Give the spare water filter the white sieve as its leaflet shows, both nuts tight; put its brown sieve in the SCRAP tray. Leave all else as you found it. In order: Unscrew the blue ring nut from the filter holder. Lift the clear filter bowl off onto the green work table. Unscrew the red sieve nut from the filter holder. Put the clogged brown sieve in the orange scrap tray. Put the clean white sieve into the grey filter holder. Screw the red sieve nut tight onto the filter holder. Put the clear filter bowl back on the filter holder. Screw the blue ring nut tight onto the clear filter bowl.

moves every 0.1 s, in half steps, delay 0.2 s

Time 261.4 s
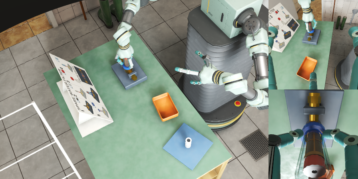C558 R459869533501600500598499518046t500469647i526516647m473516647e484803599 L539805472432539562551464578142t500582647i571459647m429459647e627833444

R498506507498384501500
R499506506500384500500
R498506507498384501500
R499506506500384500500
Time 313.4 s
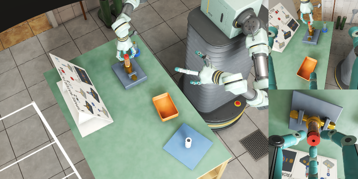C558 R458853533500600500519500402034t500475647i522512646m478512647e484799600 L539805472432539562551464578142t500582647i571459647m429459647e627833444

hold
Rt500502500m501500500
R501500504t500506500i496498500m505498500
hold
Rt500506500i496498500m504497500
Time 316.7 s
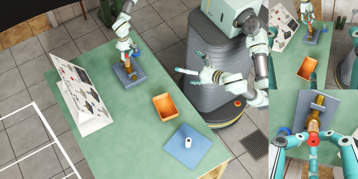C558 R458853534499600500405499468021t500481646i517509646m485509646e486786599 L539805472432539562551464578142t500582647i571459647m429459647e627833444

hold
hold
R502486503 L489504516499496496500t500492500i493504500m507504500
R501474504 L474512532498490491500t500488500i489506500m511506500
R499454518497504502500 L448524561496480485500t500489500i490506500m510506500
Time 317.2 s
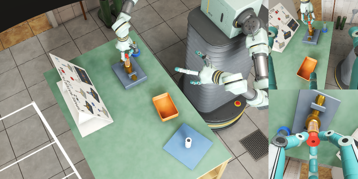C558 R458853534500600500405500467021t500481646i517509646m485509646e486786599 L538805473432539562550464579142t500580647i570460647m430460647e626833444

R494444539493508508500t500510496i490494495m509494495 L426534582495472479500t500491500i491505500m509505500
R486452578489518518500e482476603 L411544598494466475500t500494500i490506500m510506500e403502507
R476470615483526528500 L404546606493464473500t500495500i490506500m510506500e382496513
R470486641479532533500i490493495 L403546607493462473500t500495500i491505500m509505500e368488520
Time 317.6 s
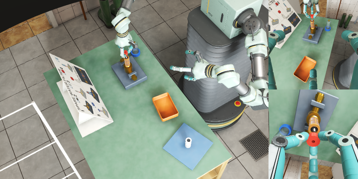C558 R457845538495600498404495471022t500481646i518510646m485509646e485781606 L528811483429548551535461585116t500567647i556467647m444467647e617833444

R469492650479534535500 L401546608493462473500t500493500i490506500m510506500e360480529
R471494649479534535500 L403546607494462472500t500492500i490506500m510506500e351470541
R473494645479534535500 L403548604494462472500t500492500i490506500m510506500e346464554
R474496633481532531500 L403550604494462472500t500492500i490506500m510506500
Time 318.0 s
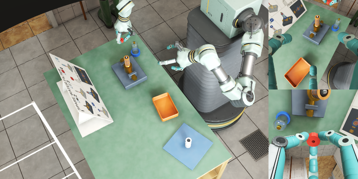C558 R451843562474596489404473491022t500482646i518510646m484509646e484781637 L511820501429562534510461592092t500559647i545474647m455474647e594830449

R477496617483528528500 L403548604493462473500t500492500i490506500m510506500e353444574
R484498586488520521500 L403548604493462473500t500491500i495502500m505502500e362422582
R491498559492514516500 L402550603493462473500t500490500i495503500m505503500e374400586
R497494530 L399552595494464472500t500488500e382398600
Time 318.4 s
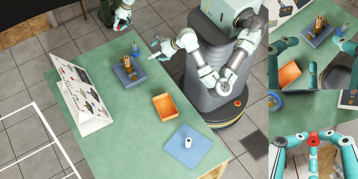C558 R446843582456589485410458511022t500482646i518510646m484509646e489785659 L494829518435574517484465592069t500549647i534480647m466480647e570821460

R500496513e503502508 L398554583494466475500t500497499i494503498m506503498e394412609
Re499502498 L398550558497476482500t500486496i480511493m520511493e417448599
Rm508493496 L405548533t500497499i497502499m503502499e443478577
L426536510t500486497i487507496m513507496e464498552
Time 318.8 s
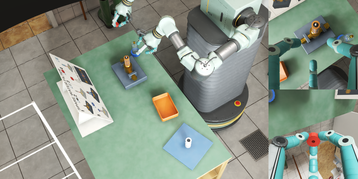C558 R445843586452587485412454514022t500482646i518510646m484509646e490785663 L477838532445583502461473588051t500539646i527484645m473484645e551806477

L448524501t500502502i510494503m490494503
L474512499501500502500
L492504499t500506502i511494503m489494503
hold
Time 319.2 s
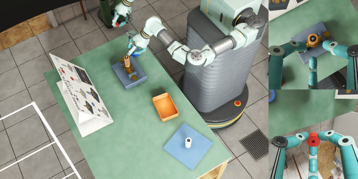C558 R445843586452587485412454514022t500481646i517510646m484509646e490786663 L466844534446584500459473587046t500533646i526485645m474485645e547806484

hold
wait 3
R503496498 L504496499
R505496496 L504494499
hold
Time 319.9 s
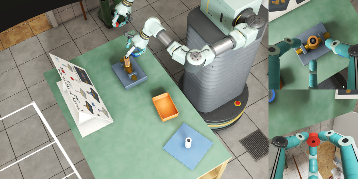C558 R445843586452587485412454514022t500481646i517510646m484509646e490786663 L466844534445584501459473587056t500536647i531482646m469482646e547806484

L504494499
hold
hold
L499506498
L493516498
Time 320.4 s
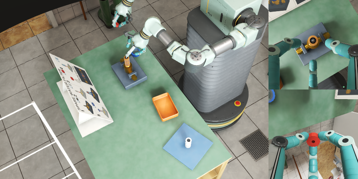C558 R445843586452587485412454514022t500481646i517510646m484509646e490786663 L466844534445584501459473587056t500536647i531482646m469482646e547806483

L483536498
L476550498
L477558499
L483556500500502500500
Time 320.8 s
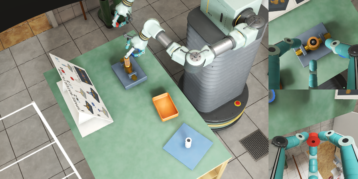C558 R445843586452587485412454514022t500481646i517510646m484509646e490786663 L463848533445584500459473587056t500536647i531482646m469482646e546809485

L490544500
L494534499
L497522500
L500514500
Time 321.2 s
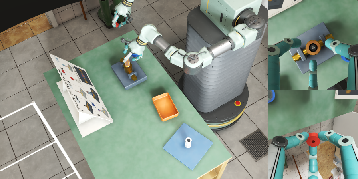C558 R445843586452587485412454514022t500481646i517510646m484509646e490786663 L460857533446584501460473587056t500536647i531482646m469482646e545814486

L502506499
hold
hold
hold
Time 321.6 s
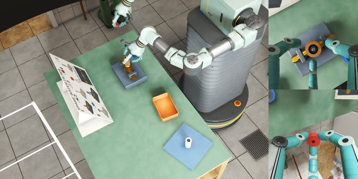C558 R445843586452587485412454514022t500481646i517510646m484509646e490786663 L460859533446584501460473587056t500536647i531482646m469482646e545816487

Lt500496500i497502500m503502500
Lt500488500i490506500m510506500
Lt500488500i490506500m510506500
Lt500488500i490506500m510506500
Lt500495500i495503500m505503500
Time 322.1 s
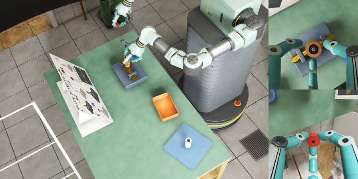C558 R445843586452587485412454514022t500481646i517510646m484509646e490786663 L460859533446584501460473587036t500525647i523487647m477487647e545816487

Lt500496498i495503498m505503498
Lt500493496i491505495m508505495
Lt500490495i487508493m512507493
Lm510506495
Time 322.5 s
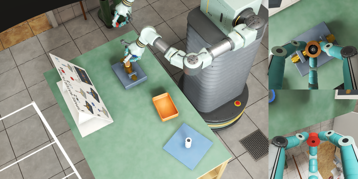C558 R445843586452587485412454514022t500481646i517510646m484509646e490786663 L460859533446584501460473587028t500523646i519489646m481489646e545816487

L504486499t500490496i490507495
L503470500m509505496
L503446500
L503424500
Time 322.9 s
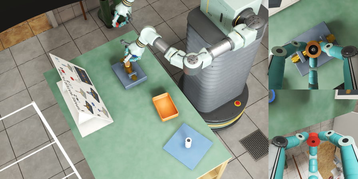C558 R445843586452587485412454514022t500481646i517510646m484509646e490786663 L460858533446584501460473587027t500522646i519489646m482490645e545815487

L502410499
L503406498
L507406492e500446503
L515414484500498500500i490509495e507454492
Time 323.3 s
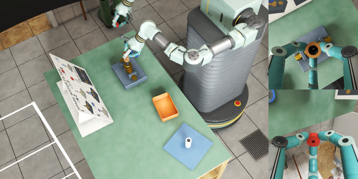C558 R445843585452587485412454514022t500481646i517510646m484509646e490786663 L460845533446584501460473587027t500522646i519488646m482490645e545806487

L542448459502490499500
L570488430500482497500
L589524409502476496500
L596542401501474494500i491510494m506504497
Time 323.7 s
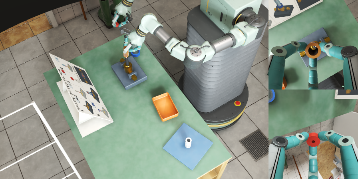C558 R445843586453587485412454514022t500481646i517510646m484509646e490785663 L465835528446584499456473585026t500522646i518489646m484490644e548800482

L593548401501474494500
L595550403501476494500
L593548404501476494500e577536426
L596550404501476494500
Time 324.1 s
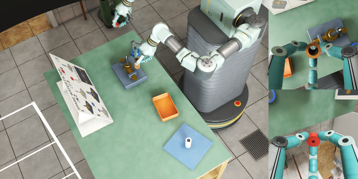C558 R445843585452587485412454514022t500481646i517510646m484509646e490785663 L480843511449585492443473578026t500522646i519489645m483490644e560803467

L595550403501476494500
L595548403501476494500
L595548403502476496500
L593550404502476496500
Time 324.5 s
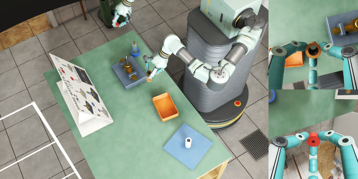C558 R445843586452587485412454514022t500481646i517510646m484509646e490786663 L496852495453587485432475569026t500522646i519489645m483490644e574809455

L585544412500478497500
L574538425499480496500
L556526444499486496500t500490496i491511495m505505498
L539518461500490497500
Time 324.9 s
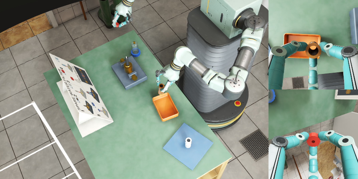C558 R445843585452587485412454514022t500481646i517510646m484509646e490786663 L510860479456588480424475560026t500522646i519489645m483490644e590813447

L520508480
L510502493t500491497i493509496m503503499
hold
L503498500t500490496
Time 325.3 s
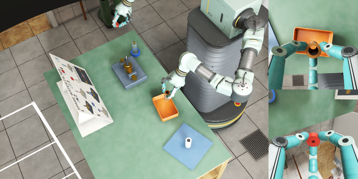C558 R445843585452587485412454514022t500481646i517510646m484509646e490786663 L515862474458588479421476556026t500522646i519490645m483491645e596814445

Lt500492496i495508496m500502499
hold
hold
Li494508497m501501500
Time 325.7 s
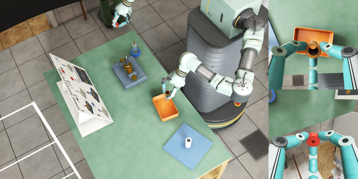C558 R445843585452587485412454514022t500481646i517510646m484509646e490786663 L515862474458588479421476556027t500522646i520489645m483491645e596814445

L501498502
Li492508496
hold
hold
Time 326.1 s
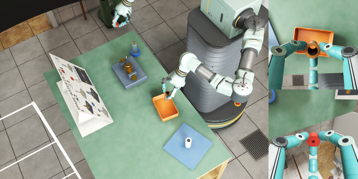C558 R445843585452587485412454514022t500481646i517510646m484509646e490786663 L515862474458588479421476556027t500521645i521489646m483491645e596814445

Ri490494495m509493495 L495506496500500497500
L487518492502500493500
L471540484506500488500
L463558480508500484500m501499500
L467572482508500487500
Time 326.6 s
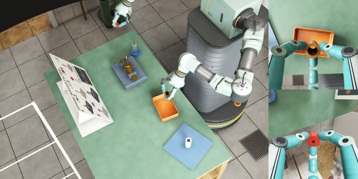C558 R445843585452587485412454514022t500481646i517510646m484509646e490786663 L513864474461589479420478556027t500521645i521489646m483491645e594815446

L478574487
L491568494i490509495m502500500
L499554498
L503538500
